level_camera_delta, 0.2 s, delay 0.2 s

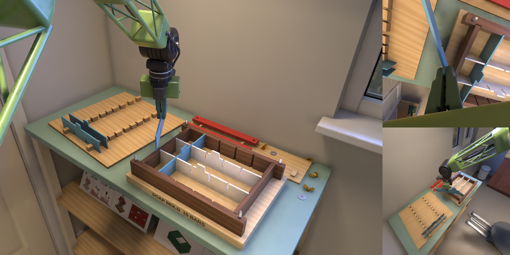R -80 490 790, 0 100 1, 100 0 -6, 3. Base. Camera 632, 1 55 84, 100 -3 0

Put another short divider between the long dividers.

R574483427499541500497 B500500500
